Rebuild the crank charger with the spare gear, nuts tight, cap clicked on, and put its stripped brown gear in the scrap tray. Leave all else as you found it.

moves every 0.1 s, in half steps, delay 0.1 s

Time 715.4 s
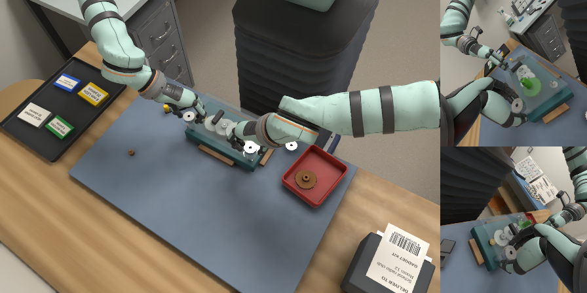C559 R464657362501600499600499498031t513517604i517561605m503561606e420592426 L500657338502600499596498473032t513483605i518439605m504439605e589588324

R503496500501408501500 L502496507500410503500
R501498501500402503500 L500496503499402501500
R499498501500396503500 L499496501497394503500
R499498501500394503500 L499494501496392502500
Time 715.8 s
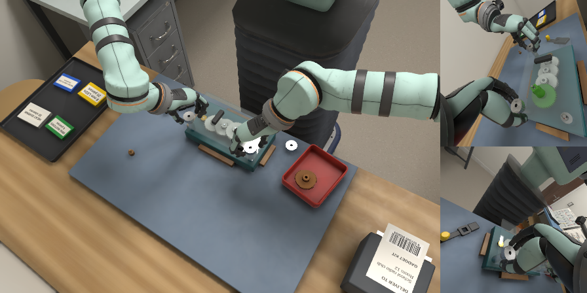C559 R465657362502600500567499574031t513517604i517561605m503561606e431593411 L500657339501600502584499554032t513483605i518439605m504439605e591599327

R500498503499392504500 L499494501497390500500
R500496503499392504500e551486454 L499496501497392500500
R499496501499404504500 L497496503496404499500
R499496501500444506500 L497494503496444499500
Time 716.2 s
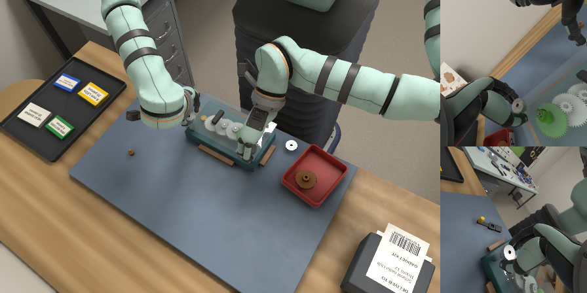C559 R465657362502600500505500600031t513517604i517561605m503561606e441591402 L500657339500600502530498595032t513483605i518439605m504439605e576611332

R499496501500480506500 L499494504496482499500
R500498503500496503500
hold
hold
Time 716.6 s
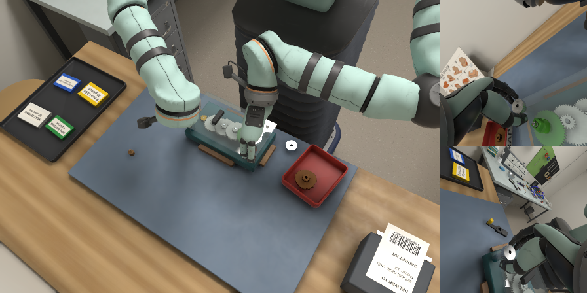C559 R465657362500600500497500600031t513517604i517561605m503561606e442591402 L500657339500600500522500597032t513483605i518439605m504439605e574612332

R499496501
hold
R499498504
hold
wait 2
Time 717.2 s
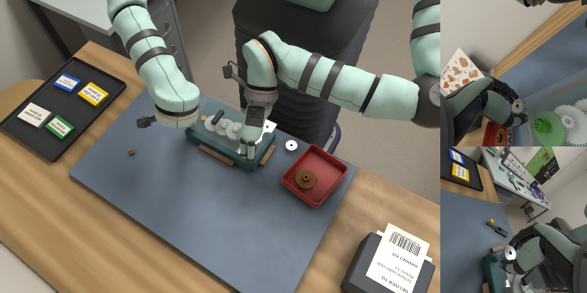C559 R464657362500600500497500600031t513517604i517561605m503561606e442591402 L500657339500600500523500597032t513483605i518439605m504439605e574612332

R501496501t500501500m500498499 Lt500497500i500501500m500501500
R501494501t500505500i500496500m500494499 Lt500494500i500505500m500505500
R500494503m500495500
Rm500496500 Lt500494500i500505500m500505500
Rt500499500i500496500m500496500 Lt500500499i499500500m500505500
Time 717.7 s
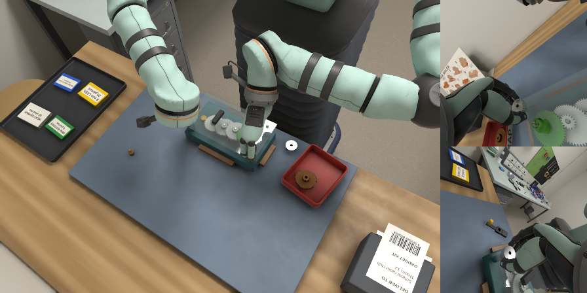C559 R464657362500600500497500600025t513520605i517557605m503556605e442591402 L500657339500600500523500597024t513479605i518442606m504444605e574612332

R500498503500508500500m500495500 L500498503500508500500t500496499i500502500m500501500
R500498503500546500500t500501500i500501500m501500500 L500498503500546500500t501490497i500506498m500502499
R500496503499586499500t500509498i500498499m500499499e475496518 L500498503500584500500t501484496i500510497m500503498e567466478
R501496501499604499500t501515497i500494498m500497498 L501498501501604501500t501483495i500512497m500505498
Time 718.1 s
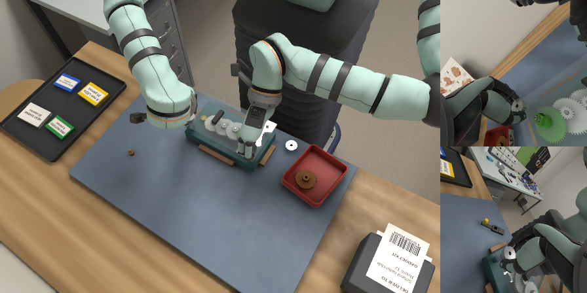C559 R464657362500600500531500595024t513520605i518557605m504555605e439590404 L500657339501600500553500585022t513478604i518443605m504444605e581608330

R500498503500606500500t501517495i500490497m500495498 L501496501501608501500
R499498504500606500500t502516496 L502496504500608500500
R499498504499606499500t503516496m501495499 L502498504500606500500i499511497
R499498504499600499500e444500568 L502498504501600501500e501428482
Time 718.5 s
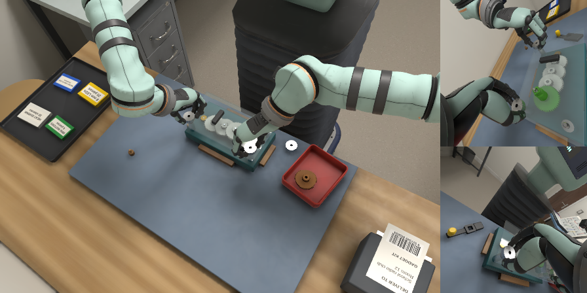C559 R465657361499600500590501543021t511522604i518556605m503554605e427591416 L500657339502600499598499518021t512477604i518443605m503444605e592596326

R499496504499594499500t504516496i499491498m500495498 L501496501503592503500
R499498504499594499500 L501496499503590500500e473478494
R499498504499598499500 L499496499500596500500
R499498504499596499500 L499496501501596501500
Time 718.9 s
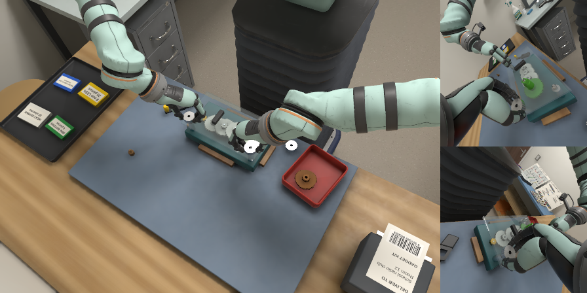C559 R464657362499600500596501472021t511522604i518556605m503555605e417588430 L500657339501600499586499449021t513476604i518443605m503444605e587590325

R499498504499588499500e480452528 L500496503503588500500
R499498504499580499500 L500496503503582500500
R502498507499574499500t504514496i499489497 L500496503500576500500
R504498507501568499500e493510516 L499496504500570500500
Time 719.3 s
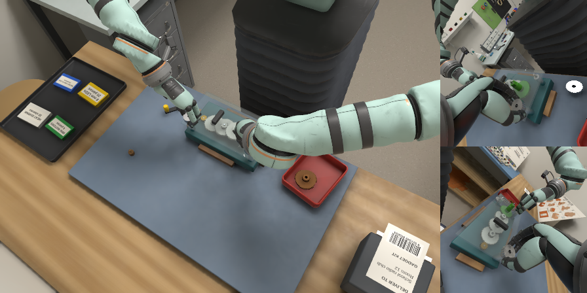C559 R464657362499600500561501421020t512523604i518557605m503554605e414577433 L500657338499600500539500408021t513476604i518443605m503444605e576594326

R506498505500566497500e493566531 L499496504499568499500
R503498506499578501500e500586530 L500496506499578499500
R503498506499594501500 L502496504499594499500
R502498504499604501500 L502496504499604499500
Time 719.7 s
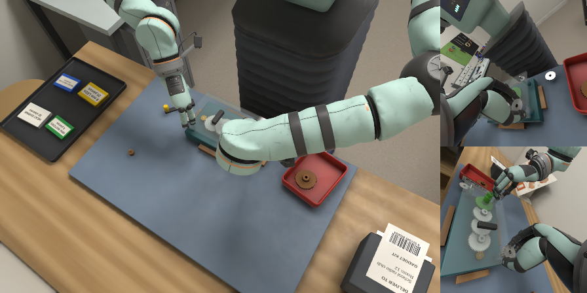C559 R464657362501600501495501400020t513523604i518557605m503555605e414592438 L500657338499600500469500405021t514477604i518443605m503445605e561594329

R503498503499608501500 L502496504499606499500t499485496m501505498
R503498503499608501500 L502496504499608499500
R503498503500608503500e551536430 L502496504499608499500
R504498501499578504500 L502496504499578499500
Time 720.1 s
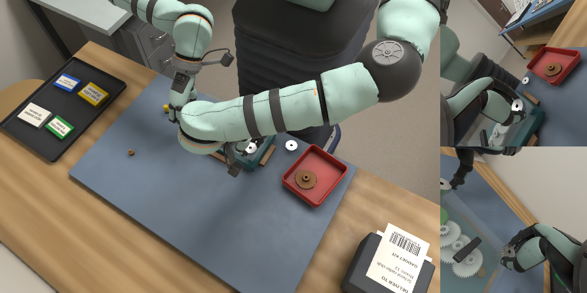C559 R464657362501600500425501434020t514523604i518557605m503553604e423602427 L500657339499600501411500454021t513478604i518444605m504445605e547593334

R504496501499534504500 L501496501499534499500
R503496500m501497500
Rt502512497i499490497m501498500 L502496504499502499500
Rt502510498i499492498 Lt498490497i499507498m500502499
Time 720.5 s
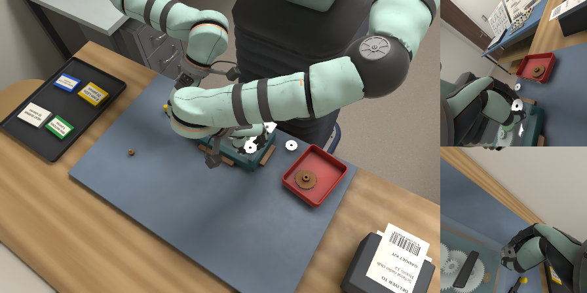C559 R464657362500600500420500440020t513522604i518557605m503554605e426603423 L499657339500600500407500462021t513477604i518444605m504445605e546593335

Rt501505499i500496499m500499499 Lt499495499i500503499m500501500
R501498501t500501500i501500500m500500499 Lt499500500i499500500m500499500
R503498503500472500500t500499500i500501500m500501500 L503496503500472500500t500501500i500499500
R503498503500428500500t500499500i500502500m500502500 L503496503500428500500t500501500i500499500m500498500
R501498501500402500500t500498500i500502500m500502500 L501496501500402500500t500501500i500498500m500498500
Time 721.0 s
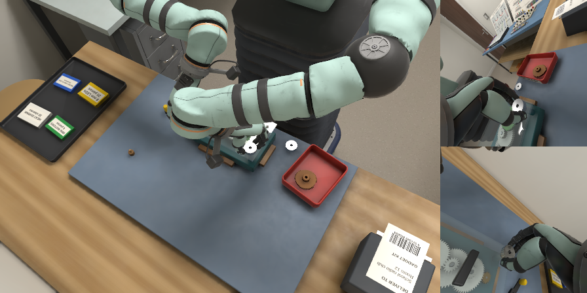C559 R464657362500600500438500422024t513521605i518559605m503556605e422602428 L500657339500600500420500440025t513480605i518442605m504444605e548593334

R501496501499394499500t500497500i500503500m500503500e455456560 L503496500500394500500t501502500i500497500m500496500
R503496503499392499500 L504498501501392501500t501503500i500497500
R503496503500392497500 L504498501501394501500i500498500e580506473
R503496503500400497500 L503498500501402501500
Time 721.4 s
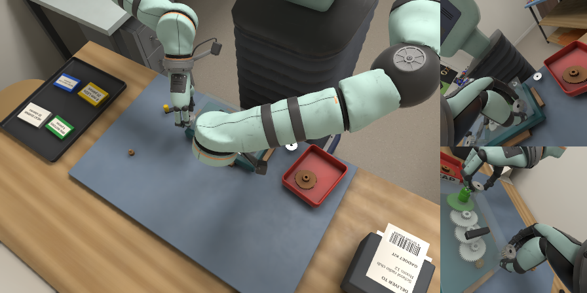C559 R464657362499600501515501401030t513518605i518562605m503559605e414592438 L499657339501600500489500401031t514482605i518439606m504440605e562594328

R501494501499416499500i500499500e497426480 L503498500501416501500
R499494499499424499500m500499499 L503496500501424501500t499500500
R497494497500426500500e506490481 L504496501500422503500m500499500
R499496499501424499500 L503498503499420501500
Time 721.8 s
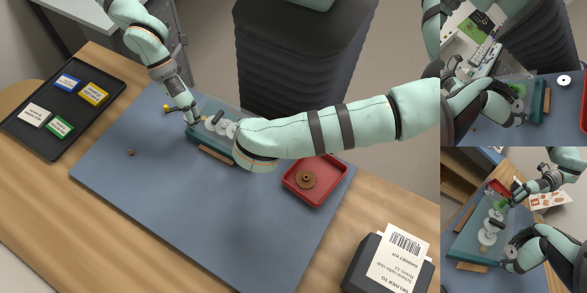C559 R464657362498600500570501428030t513518605i518561605m503559604e414581434 L500657339500600500550500413032t513483605i518439606m504439605e578594325

R503496503500416497500m500502501 L503498503500418500500
R503496503500410497500m500502501 L501498501500410500500
R503498503501406499500 L501498501499406501500
R504498501500408500500 L503496503500410503500
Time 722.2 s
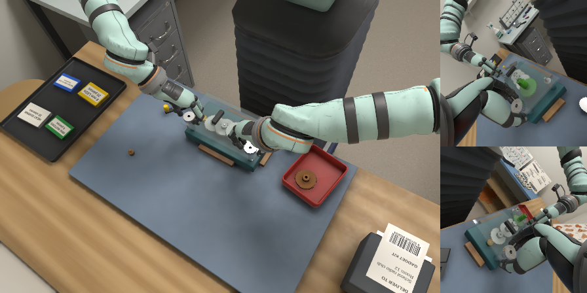C559 R464657362500600500598500479030t513518605i518561605m503560605e419591428 L500657338502600499590498456032t513483605i518439606m504439605e588588324

R503496500500412500500m500501500 L503496506502414504500e526524508
R501496501501410501500 L500496506500410503500
R501498501500402503500 L500496503499400501500
R500498503500396503500 L499496501499394501500
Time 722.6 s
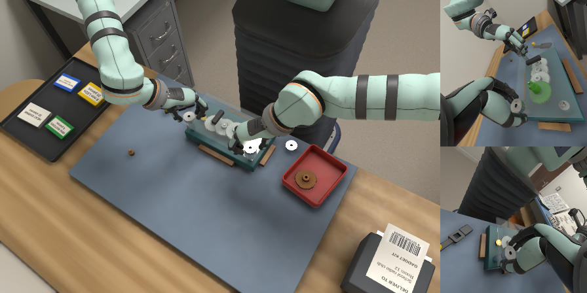C559 R464657362501600500583499556031t513518605i518561605m503561605e429593414 L500657339501600501595499533032t513483605i518439606m504439605e591596326

R500496503500394503500 L497496500497392500500
R500498503499392504500 L499496501497392500500
R499498501499392504500e548486457 L500496503496392499500
R499496501499414504500 L499494504496414499500
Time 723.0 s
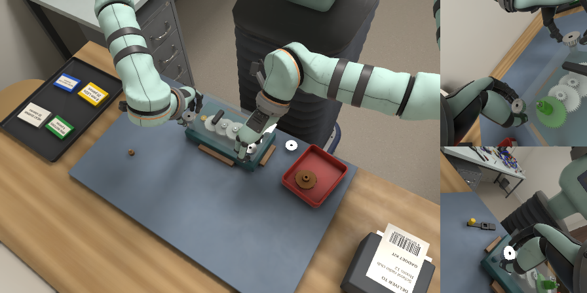C559 R465657362502600500526500597031t513518605i518561605m503561605e440591403 L500657338500600502549498587032t513483605i518439606m504439605e579608330

R500496503500456503500 L497494503496458499500
L499496504
hold
hold
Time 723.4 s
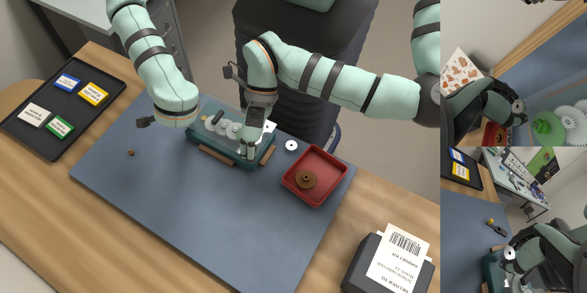C559 R464657362501600500497500600031t513518605i518561605m503561605e442590402 L500657339500600501522500597032t513483605i518439606m504439605e574611332

hold
Rt499505500i500494500m500495500 Lt500494500i500506500m500505500
hold
Rt500505500i500494500m500495500 Lt500494500i500506500
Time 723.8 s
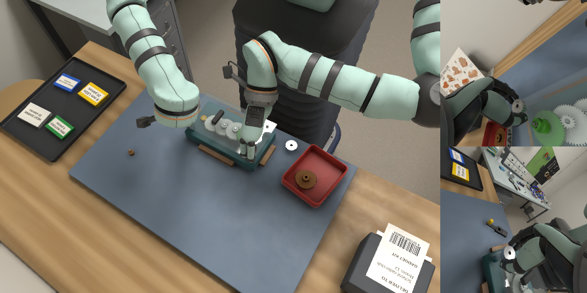C559 R464657362501600500497500600026t513520605i518557606m503558605e442590402 L500657339500600500523500597025t513479605i518442606m504442605e574611332

Rt500500499i500494500m500495500 Lt500499500i500501500m500505500
Rt500499500i500499500m500495500 Lm500505500
R500498503499508501500m500495500 L501498501500508500500t500497499i500503499m499500500
R500498503499546501500t500506499i499495498m501500499 L501498501500544500500t501491498i499508498m500501499e536482487
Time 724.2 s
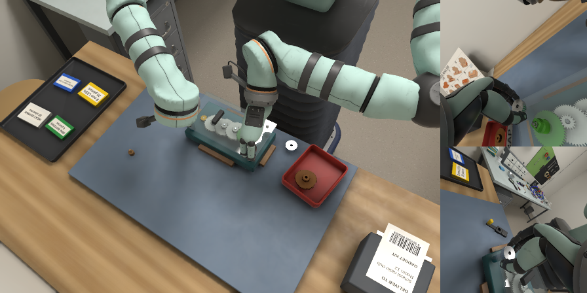C559 R464657362500600500499500600024t512518605i518556606m503554606e442590402 L500657339500600500525500597024t513479605i518442606m503444606e574610332

R499498501500586500500t501513497i499491497m501499498 L501498501500584500500t501486496i499510497m500502498
R500498500500604500500t502519495i499487496m501497498 L501498501500604500500t500485496i499511497m501504498
R501496501500606500500m500495498e451502544 L503498503501608501500t500484496i500511497
R500496503500606497500 L503498503501608501500t500483495i500512497m500505499
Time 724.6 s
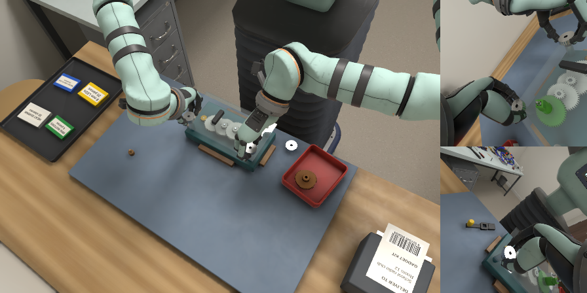C559 R464657362499600500573501568021t512521604i518555605m504554605e433591409 L500657339501600500588499548021t513477604i518443605m504444605e589602328

R499496501499606499500 L503498503501608501500t501484495
R499496501499598499500e446498564 L502498504501600501500e499426483
R499496501499590499500 L501496501501588501500m501506498
R499496501499588499500 L500496497500586500500e476476494
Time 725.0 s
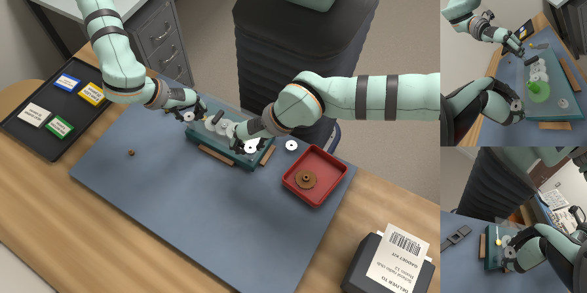C559 R465657362499600500600501510021t512522604i518555606m503554605e422590422 L500657339501600500599499484020t511476604i518444606m503443605e590587324

R497496503499592499500 L500498497500592500500
R497498503499592499500 L499496501501592501500
R499498501500586500500e478456532 L500496503501586501500
R499498501499580501500e490432505 L500496503501580501500
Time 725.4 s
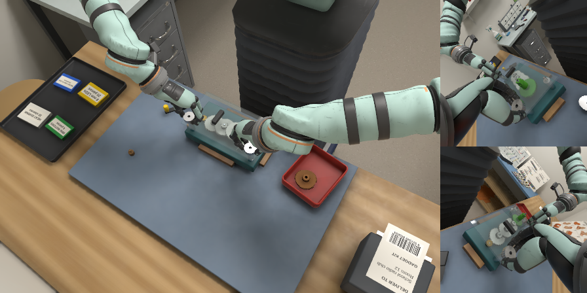C559 R464657362499600501579501438020t513522604i518555606m503555605e415584432 L500657339499600500561500421021t512477604i518444606m503444605e583592325

R499498504497574500500 L500496503500576500500
R502496507499566499500e495490511 L500496503499570499500
R502498507501564499500e490554531 L500496503499566499500
R500498506500570500500e494584536 L499496504499570499500
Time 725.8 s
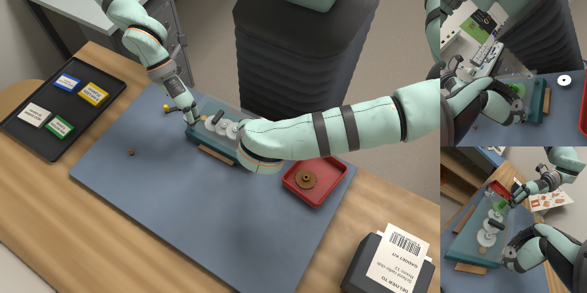C559 R465657362501600502537501407020t512523604i518556606m503555605e414581435 L500657339499600501512501401021t513477604i518444606m504444605e570594326

R499498504499586501500 L499496504499586499500
R499498504499602501500 L502496504499600499500
R499498504497608503500 L502496504496606499500
R500498503497608503500t503514496i499485495m500493497 L500496503496608499500
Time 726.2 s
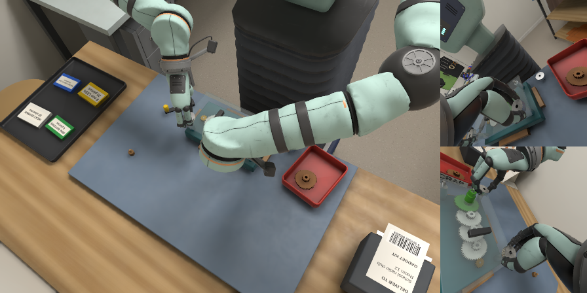C559 R464657362501600500462501407020t513523604i518556606m503555605e417597434 L500657339499600501440500420021t513478604i518444606m504445605e554593331

R500498503500608503500e549540433 L502496504499608499500
R502496504500594503500 L502496504499594499500
R502496504499552504500t500515496m501496499 L500496503497554500500
hold
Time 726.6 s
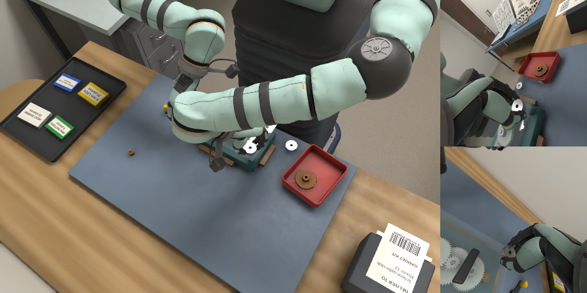C559 R464657362501600499421500439020t514522604i518555606m503554604e425603424 L500657339500600501408500461021t513478604i518444606m504445605e546593335

R502496504
R502496504501500501500 Lt500485496i499510497m500503499
L500496503499500499500t500483495i499511496m500504498
Li499512496
